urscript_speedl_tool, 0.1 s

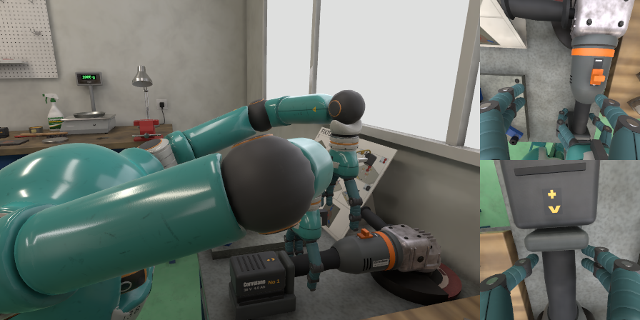R 128 391 551, 1 100 0, -20 0 98, 65, tips 0 -42 145, 12 40 146, -12 41 147. L 222 295 635, 0 100 0, 22 0 -98, 108, tips 0 63 146, 12 -62 147, -12 -62 147. Base. Camera 455, 0 26 97, 100 1 0

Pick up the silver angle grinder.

speedl(in_tool([0.001, 0.003, 0.006, 0.00, 0.00, 0.00]), a=5) # right
rq_move(142) # right
set_thumb([0.000, 0.010, 0.000]) # right
set_index([0.000, -0.010, 0.000]) # right
set_middle([0.000, -0.010, 0.000]) # right
speedl(in_tool([-0.004, 0.005, 0.018, 0.00, 0.00, 0.00]), a=5) # left
rq_move(37) # left
set_thumb([0.000, 0.000, 0.000]) # left
set_index([0.000, 0.000, 0.000]) # left
set_middle([0.000, 0.000, 0.000]) # left
set_base([0.000, 0.000, 0.00])
